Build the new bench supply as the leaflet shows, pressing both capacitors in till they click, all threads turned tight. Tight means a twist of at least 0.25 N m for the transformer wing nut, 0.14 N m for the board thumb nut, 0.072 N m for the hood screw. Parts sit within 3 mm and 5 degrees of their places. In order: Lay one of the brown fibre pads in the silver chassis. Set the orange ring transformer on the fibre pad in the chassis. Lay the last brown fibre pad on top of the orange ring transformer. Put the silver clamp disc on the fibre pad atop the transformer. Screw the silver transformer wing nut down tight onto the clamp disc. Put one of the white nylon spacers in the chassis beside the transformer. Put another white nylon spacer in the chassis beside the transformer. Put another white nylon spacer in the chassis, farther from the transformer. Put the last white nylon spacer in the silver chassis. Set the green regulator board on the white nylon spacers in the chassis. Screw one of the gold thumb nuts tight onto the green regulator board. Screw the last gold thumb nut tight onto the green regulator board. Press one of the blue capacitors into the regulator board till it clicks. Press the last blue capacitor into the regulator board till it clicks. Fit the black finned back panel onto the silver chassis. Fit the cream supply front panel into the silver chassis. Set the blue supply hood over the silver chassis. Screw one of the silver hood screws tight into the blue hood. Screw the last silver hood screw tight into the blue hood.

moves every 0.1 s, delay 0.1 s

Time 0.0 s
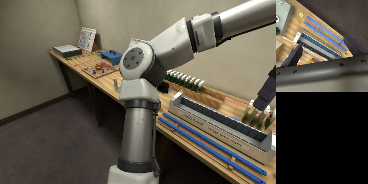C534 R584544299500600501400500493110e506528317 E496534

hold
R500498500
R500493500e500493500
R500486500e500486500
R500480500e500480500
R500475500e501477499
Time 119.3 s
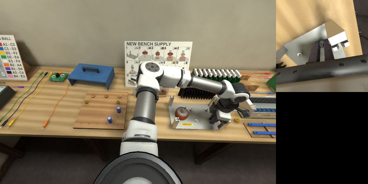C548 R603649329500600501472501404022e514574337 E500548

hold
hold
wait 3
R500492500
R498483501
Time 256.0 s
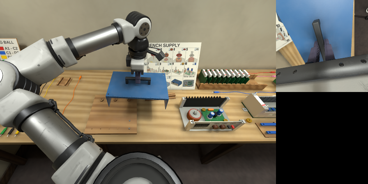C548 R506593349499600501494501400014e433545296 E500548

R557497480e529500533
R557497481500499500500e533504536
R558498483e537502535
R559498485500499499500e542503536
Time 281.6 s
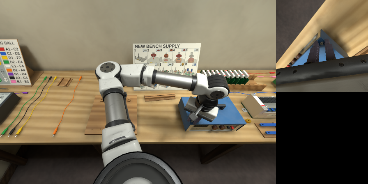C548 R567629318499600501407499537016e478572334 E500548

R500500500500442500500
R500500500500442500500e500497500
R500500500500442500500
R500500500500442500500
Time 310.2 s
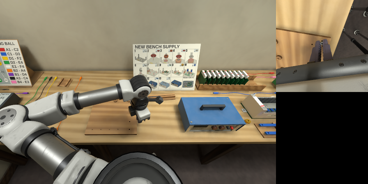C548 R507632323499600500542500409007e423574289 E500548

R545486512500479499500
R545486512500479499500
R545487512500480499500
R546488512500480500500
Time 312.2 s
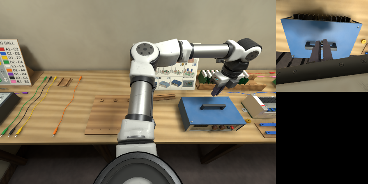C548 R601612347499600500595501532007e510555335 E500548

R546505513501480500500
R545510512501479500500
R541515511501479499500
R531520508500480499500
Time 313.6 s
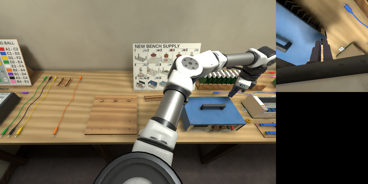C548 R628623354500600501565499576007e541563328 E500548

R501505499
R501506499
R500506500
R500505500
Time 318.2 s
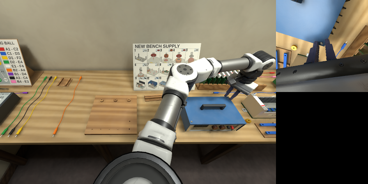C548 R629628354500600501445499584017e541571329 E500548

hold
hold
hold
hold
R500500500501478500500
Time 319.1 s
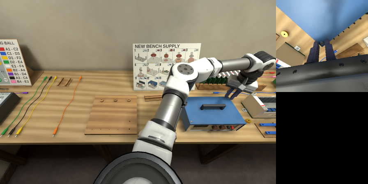C548 R629628354500600502409499541016e541570329 E500548

R500500499500443500500
R500500500500443500500
R500500500500443500500
R500500500500444499500
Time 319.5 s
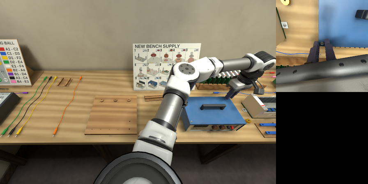C548 R629628354499600501411500455016e542569328 E500548

R500500500500444499500
R500500500500443500500
R500500500500443500500
R500500500500444500500
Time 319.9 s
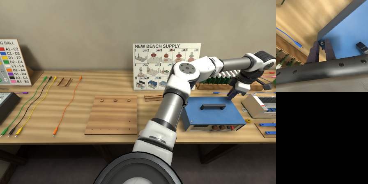C548 R629628354499600501460500408016e542569328 E500548

R500500500500444500500
R500500500500443500500
R500500500500443500500
R500500500500443500500
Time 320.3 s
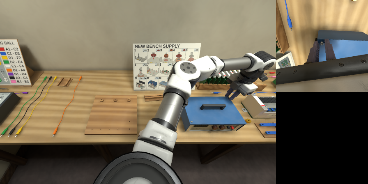C548 R629628354499600501536501407016e542568328 E500548

R500500500500444500500
R500500500500444500500
R500500500500443500500
R500500500500443500500
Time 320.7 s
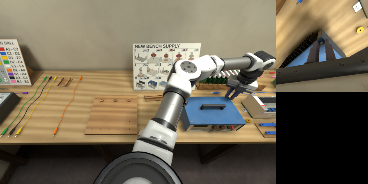C548 R629628354500600500591500460016e542567328 E500548

R500500500500443500500e500501501
R500500500500444500500
R500501500500444500500
R500500500500444500500
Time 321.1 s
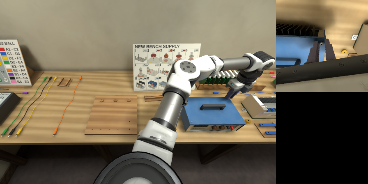C548 R629629354500600500593500536016e541567328 E500548

R500500500500443500500
R500500500500443500500
R500500500500447500500
R500499500500465500500
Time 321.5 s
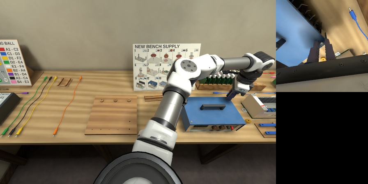C548 R629629354501600501532499595016e541565328 E500548

hold
hold
R500500500500500500484
hold
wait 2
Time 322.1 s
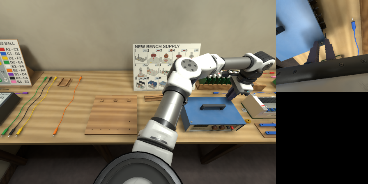C548 R629628354500600501520499598016e541565328 E500548

hold
hold
R501501500500504500500
R501501500500522500500
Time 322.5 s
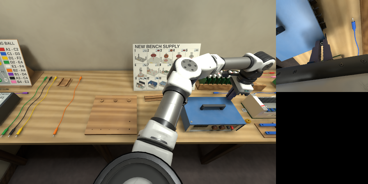C548 R629628354500600501520499598007e541565328 E500548

R501501500500542500500
R500501500500554500500
R500501500500557500500
R500501500500557500500
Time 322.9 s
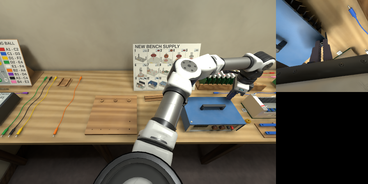C548 R629628354500600501562499578007e541566328 E500548

R500501500500556500500
R501501500500556500500
R501501500500557500500
R501501500500557500500
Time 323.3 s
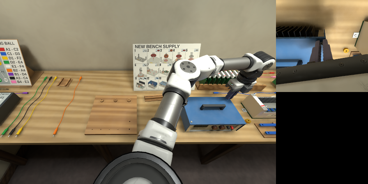C548 R629628354500600500599500511007e541567329 E500548

R500501500500557500500
R500501500500557500500
R500501500500557500500
R501501500500556500500
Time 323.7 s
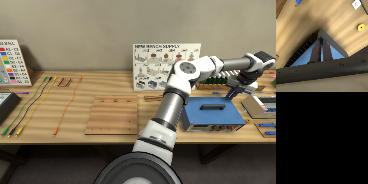C548 R629628354499600501578501437007e542568329 E500548

R501501500500556500500
R501501500500557500500
R501501500500557500500
R500501500500557500500
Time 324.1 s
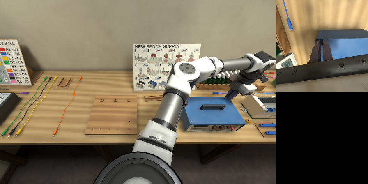C548 R629628354499600501511501401007e542569329 E500548

R500501500500556500500
R501501500500556500500
R501501500500557500500
R501501500500557500500
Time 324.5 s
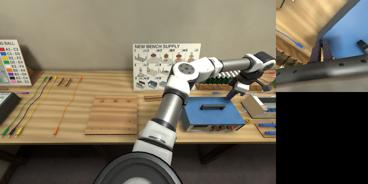C548 R629629354499600502437501422007e541569329 E500548

R501501500500557500500
R500501500500556501500
R500501500500556501500
R501501500500557501500
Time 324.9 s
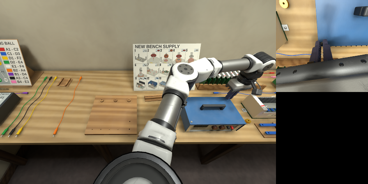C548 R629629354500600502401500490007e541570329 E500548

R501501500499557500500
R501501500499557500500
R500501500500553500510
R500501500500535500509
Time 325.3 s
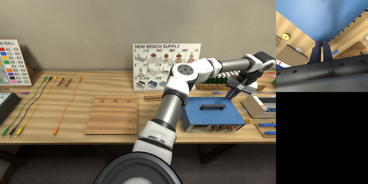C548 R629629354500600501422499563007e541571329 E500548

hold
R500501500500502500500
hold
hold
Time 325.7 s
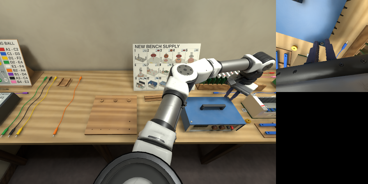C548 R629629354500600501445499584017e541571329 E500548

hold
hold
hold
R500500500500478500500
R500500500500456500500
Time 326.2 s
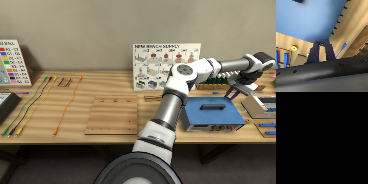C548 R629629354500600501444499583016e541571329 E500548

R500500500500445500500
R500500500500444500500
R500499500500443500500
R500499500500443500500
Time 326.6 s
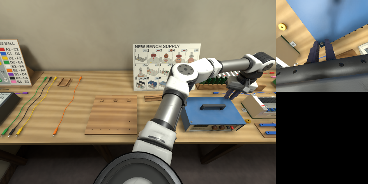C548 R629629354499600501402499522016e541570329 E500548

R500500500500444500500
R500500500500444500500
R500500500500443500500
R500500500501443500500
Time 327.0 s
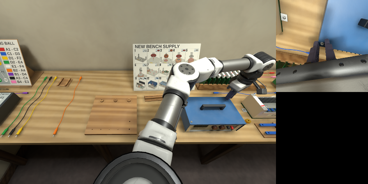C548 R629629354499600501416500447016e542570329 E500548

R500500500500443500500
R500500500500444500500
R500500500500444500500
R500500500501444500500
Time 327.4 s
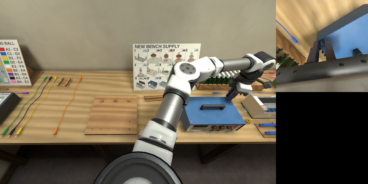C548 R629629354499600501478500402016e542569328 E500548

R500500500501443500500
R500500500500443499500e499501501
R500500500500443499500
R500500500500444500500
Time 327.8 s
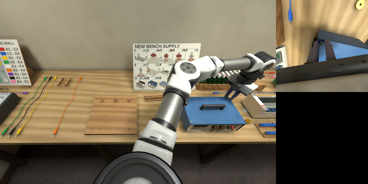C548 R629628354499600501554501416016e542568328 E500548

R500499500500444500500
R500500500500443500500
R500500500500443500500
R500501500500443500500
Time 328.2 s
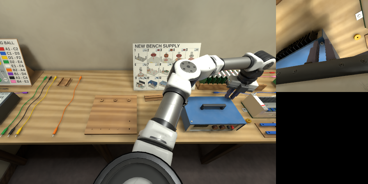C548 R629628354500600500599500488016e541566328 E500548

R501500500500444500500
R500500500500444500500
R500500500500444500500
R500500500500443500500
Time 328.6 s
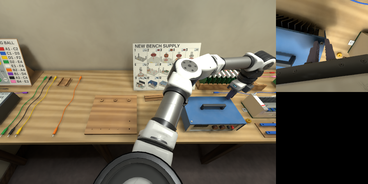C548 R629628354500600501584500554016e542565328 E500548

R500500500500443500500
R500500500500447500500
R500500500500465500500
hold
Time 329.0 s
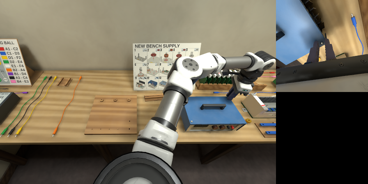C548 R629628354500600501522499598016e541564328 E500548

hold
R500500500500500500484
hold
hold
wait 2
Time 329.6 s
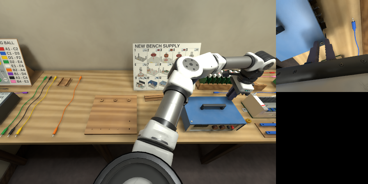C548 R629628354500600501520499598009e541564328 E500548

hold
R500500500500504500500
R500500500500522500500
R500500500500542500500
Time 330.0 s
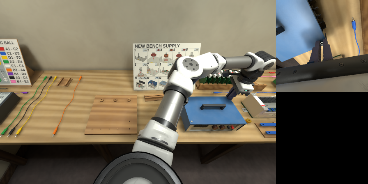C548 R629628354500600501524499597008e541564328 E500548

R500500500500554500500
R500500501500556500500
R500500501500556500500
R500500501500556500500
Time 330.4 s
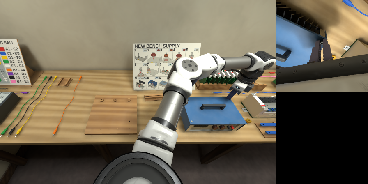C548 R629628354500600500583500556007e542565328 E500548

R500500501500557500500
R500500501500557500500
R500500501500557500500
R501500501500556499500
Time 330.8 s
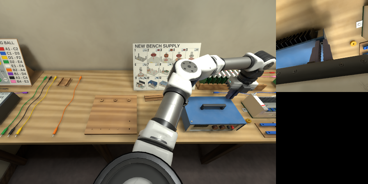C548 R629628354499600500596501472007e542567328 E500548

R501500501500556499500
R501500501500556499500
R501500501500557500500
R501501501500557500500
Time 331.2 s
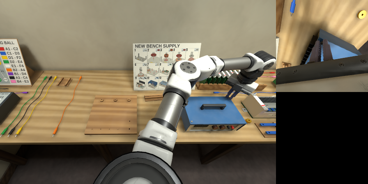C548 R629628354499600500557501418007e542568328 E500548

R501501501500557499500
R501500501500556499500
R501501501500556500500
R501501500500557500500
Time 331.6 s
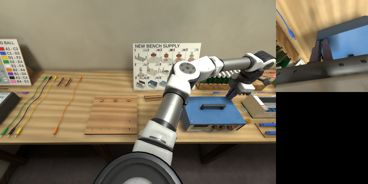C548 R629628354499600501482501402007e542568328 E500548

R501501500500557500500
R501500500500557500500
R501501500500557500500
R501501500500557500500
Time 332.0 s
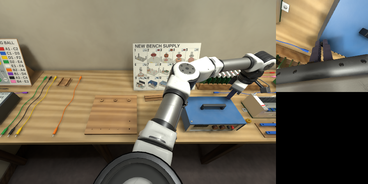C548 R629628354499600502417500444007e542569329 E500548

R501501500500556500500
R501500500499556500500
R501501500499557500500
R500501500500557500500
